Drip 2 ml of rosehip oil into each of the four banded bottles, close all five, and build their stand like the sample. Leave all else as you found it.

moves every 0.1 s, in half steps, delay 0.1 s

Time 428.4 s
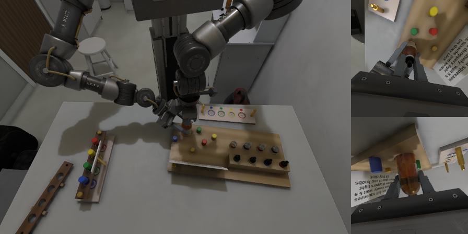C557 R513650334578553466540500592043e399590356 L510637335500600500495500400020e556536361

L501500498499610502500e505502499
L501500498499612502500e503498499
L501500498497610501500e503500499
L498500499497608501500e501500498
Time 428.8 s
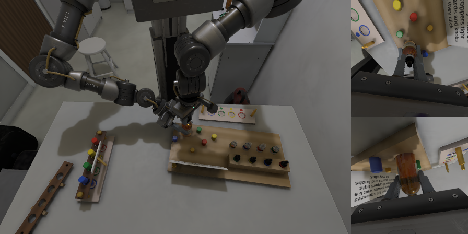C557 R513650334578553466540500592043e399591356 L510637335500600501424500435020e556535361

L499500497500608500500e498500499
L499500497499610502500e499498502
R502500501500498500500 L499500497499612502500e502502501
R502500501 L499500497499610502500e504504498
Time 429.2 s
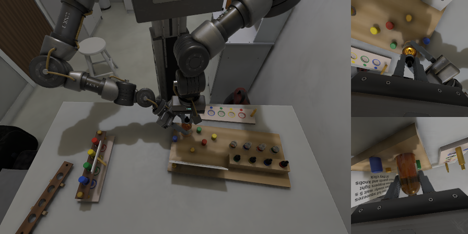C557 R513650334578553466540500591043e399591356 L510637335500600501401500510020e556535361

L498500499499610502500e501498498
L498500499499612502500e501498498
L497500501499610502500e504502498
L497500501499610502500e504502498
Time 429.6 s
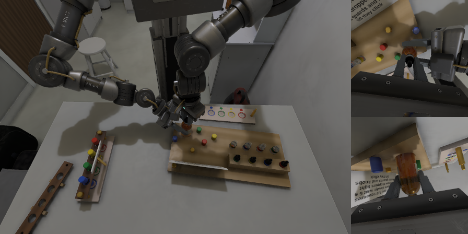C557 R513650334578553466540500592043e399590356 L510638335500600500439500579020e556535361

L497500501499610502500e503500499
L497500501500612500500e501506498
L497500501500612500500
L500500500502604501500e499496497
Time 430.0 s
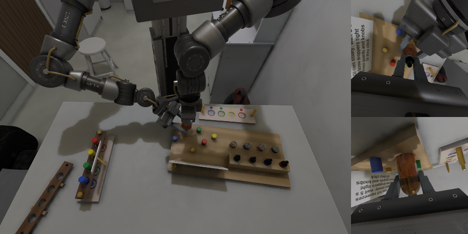C557 R513650334577553464542500591043e399591356 L510638335500600500515500599021e556536361

L503500499500590500500
L504500500500562500500
L505500499498538499500
hold
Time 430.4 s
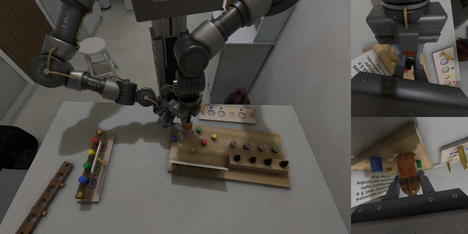C557 R513650333577553464543500590043e399591356 L509638336499600501568500573021e555534361

hold
R500500504500494500511 L504500498498504499511
hold
hold
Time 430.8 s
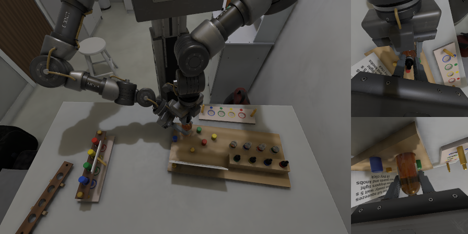C557 R513650333577553465542500591043e399591356 L510638335499600500572500569021e555534361

hold
R497498501
R494494503 L500492500500502500500
R484488507 L501484498500500500500
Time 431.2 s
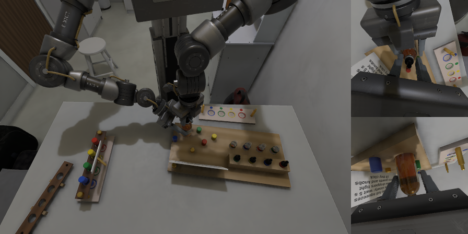C557 R513650334578553466540500592054e399591356 L510638335500600500573500568032e555534361

R469478514 L506478494500492500500
R459468518 L511476490500482500500
R463460515 L527480478500460500500
R474454513 L546486462500436500500
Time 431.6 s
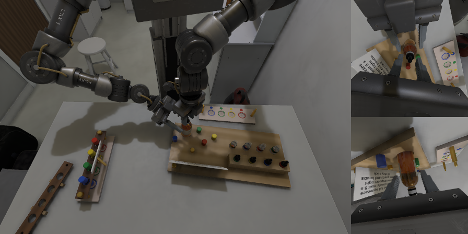C557 R507646337578553466540500592054e392587357 L511633334500600500569500572032e556531361

R492456514 L563494449502414501500
R508460521500498500500e498484492 L572500445502400501500
R524470542e511502493 L577500443500392500500
R534484564500496500500e523524500 L577500448500390500500
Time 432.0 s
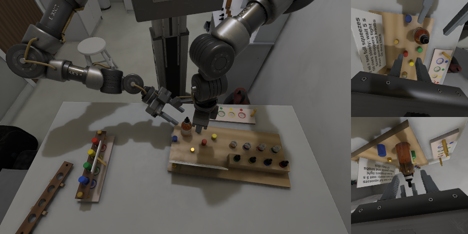C557 R504636340578553467539500592054e388583357 L523632324499600500516500599032e565534360

R544506584500494500500 L574500453500392500500
R550522592498492499500 L576500457501390498500
R543542581 L574500460499392497500
R533558563500496500500 L575500463498392499500
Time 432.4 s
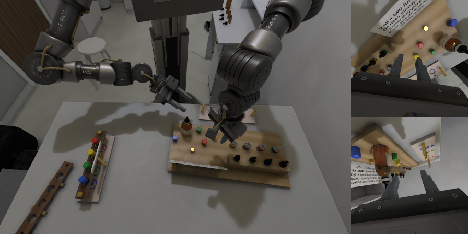C557 R513637356579553470536500593054e395592360 L539632314499600501439499579032e571540361

R520564537 L575500467500392500500
R510558518e517528519 L576502473500392500500e511508502
R503544506e508514510 L576500477501390498500e512502503
R499528502 L575498479500390500500e512506500
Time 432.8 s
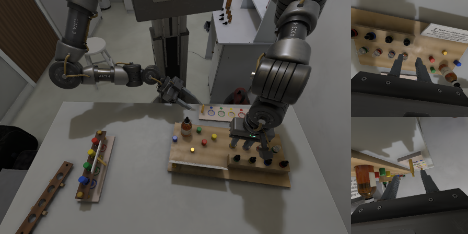C557 R518649366580553471534500594054e400603368 L556632307499600500401499510032e575544361

L575500483500390500500e511506502
R500504500 L574500488501390498500e510504503
L574500492501390498500e510506503
L575500495498390499500e518510501
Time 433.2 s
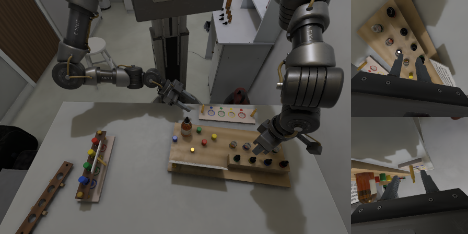C557 R518653366580553471534500594054e401605368 L572632303499600501425500434032e577545361

L577500499498390499500e523510504
L576504505500392500500e526510504
L574504509500392500500e533508508
L573504510500392500500e531508507
